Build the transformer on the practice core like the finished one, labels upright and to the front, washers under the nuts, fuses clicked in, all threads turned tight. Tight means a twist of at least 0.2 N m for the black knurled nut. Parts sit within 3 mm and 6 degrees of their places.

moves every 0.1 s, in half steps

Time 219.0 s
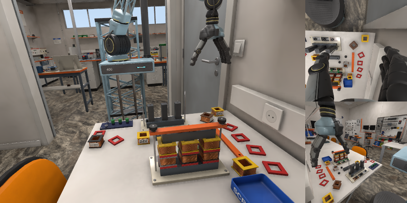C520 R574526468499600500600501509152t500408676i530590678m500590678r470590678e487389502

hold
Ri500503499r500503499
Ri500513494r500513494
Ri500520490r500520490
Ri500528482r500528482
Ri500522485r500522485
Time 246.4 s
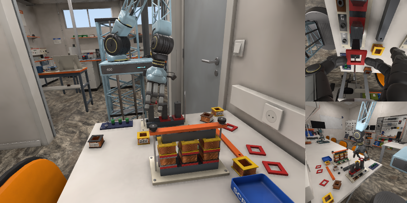C520 R494569441476597498511501401046t500464659i530605671m500533661r470604672e507401500

Ri500505497r500505497
Ri500505497r500505497
R500500500499498498500
hold
hold
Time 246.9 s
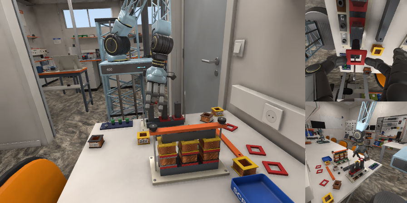C520 R494569441476597497512500401046t500464659i530611668m500533661r470609669e506401499

R496500501498500501500
R492502503497500499500
R491504504
R493508500497500499500
R497512499
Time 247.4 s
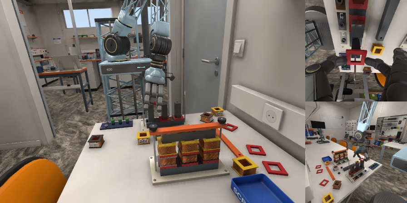C520 R492571442477597495512498401046t500464659i530611668m500533661r470609669e507401499

R499514503
R498516501
R499520498
R500528500
R500538500
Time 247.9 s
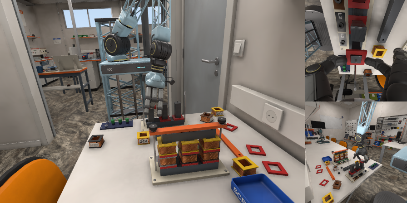C520 R492577442476597495512498401046t500464659i530611668m500533661r470609669e510404496

R500550500
R500562500
R500566500
R500560500
R498544501
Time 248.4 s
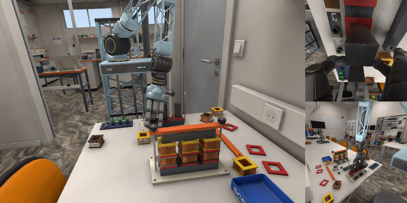C520 R492592442476597495512498401046t500464659i530611668m500533661r470609669e517416485

R498526501
R498512501
hold
hold
R500498500
hold
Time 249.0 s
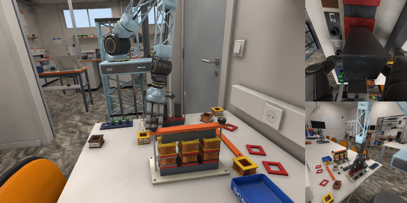C520 R492595442477597495512498401046t500464659i530611668m500533661r470609669e517418482

hold
R500500500t500503499i500502499m500495499r500503498
R500502500t500499500i500499500m500499500r500499500
Rt500499501i500499500m500501500r500499500
Rt500499502i500499500r500499501
Rt500499503i500505497m500502500
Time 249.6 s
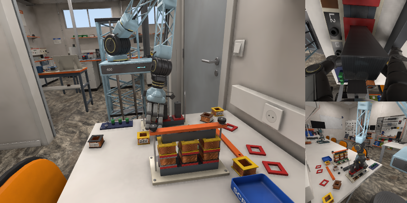C520 R492595442477597495512498401048t500463660i530606671m500534661r470610668e517418482

Rt500498503i500506496m500502501
R499498498
R500484500t500493508i500505496m500506508r500501499
R500464500t500491511i500505496m500508512r500508494
R498434501t500494509i500505496r500511491
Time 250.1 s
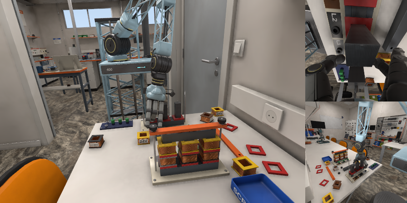C520 R492590442477597495512498401064t500455669i530610669m500542670r470613666e516415485

R496410501t500498504i500514489r500511491e467436564
R478406503501502497500t500498502i500513490r500508493e452430560
R455418505t500501499i500511491r500505496
R423458497502504496500r500503498e443462503
R399496494503506493500i500503497r500502499e449486462
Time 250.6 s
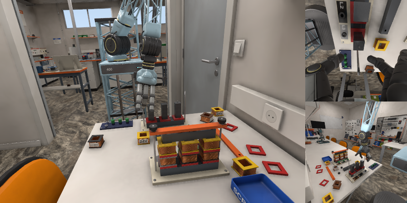C520 R480572442480598496510498401067t500453672i530623659m500543673r470625657e503400495

R396516487503506493500e452500438
R410518479501504494500e452504434
R421518477500504493500e450506435
R425518472500504493500e446508435
R426518466502504492500e443512435
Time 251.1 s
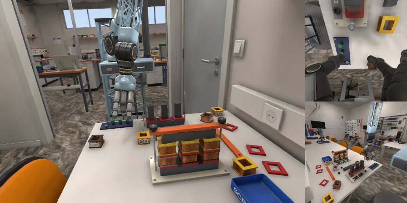C520 R458577436487599498506499400066t500454671i530625657m500543673r470625657e489400478

R429518461502504492500e444516437
R429520457502506492500e444520437
R420526441502506492500e449532426
R414534421500506490500e458550417
R420536409500506490500e458556417
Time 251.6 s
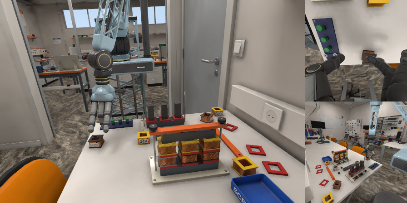C520 R437584420495600500501500400066t500455671i530625657m500543673r470625657e476409459

R433534410499506491500e452552426
R454530430500504493500e449538443
R473524453499502496500e461528461
R489512476e480512482
R500504493497500499500e491502497
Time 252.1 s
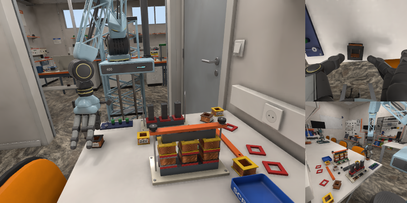C520 R428590407500600501498501400066t500455671i530625657m500543673r470625657e467419445

R502500499e496498501
Re498498501
hold
hold
R499520503
R499540506
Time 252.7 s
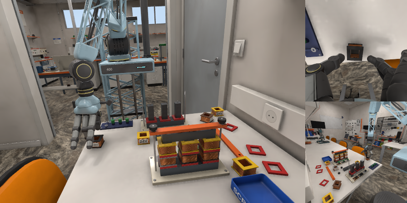C520 R429591407500600500499500400066t500455671i530625657m500543673r470625657e465419445

R498550504
R500544500
R501532502
R500522500
R500510500
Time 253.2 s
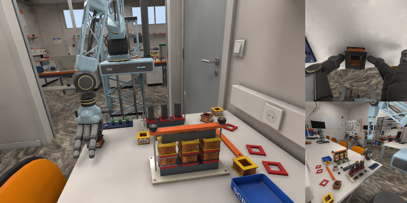C520 R428602407500600500499500400066t500455671i530625657m500543673r470625657e460425438

R500504500
hold
hold
Rt500504495m500497495
Rt500507489m500493489
Rt500510487m500490487
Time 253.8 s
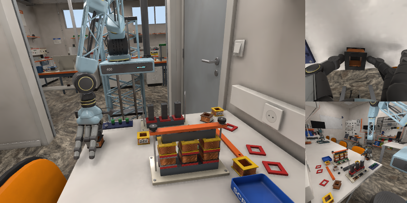C520 R429602407500600500499500400058t500458667i530625657m500539669r470625657e460426438

Rt500509492m500496497
Rt500504502i500498502m500498504r500499501
Rt500502507i500493506m500490503r500495504
Rt500505506m500482498r500491507
Ri500492506r500492507
